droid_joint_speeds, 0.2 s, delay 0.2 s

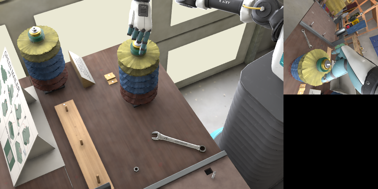R joints 46 68 112 100 -95 -36, 456 -375 335, 24 -9 -97, 41 91 2, 66, tips 15 -8 124, 15 102 125, 6 43 74, -10 40 66, -21 39 59. Torso joints 271. Base. Camera 942 383 1242, -32 -49 -81, -83 55 0

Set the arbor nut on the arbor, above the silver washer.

[0.29, -0.18, -0.08, -0.06, -0.31, 0.08, 0.25, 0.000, 0.000, 0.000, 0.000, 0.000, 0.000, 0.000, 0.000, 0.000, 0.000, 0.000, 0.000, 0.000, 0.000, 0.000, 0.000, 0.000, 0.000, 0.00]
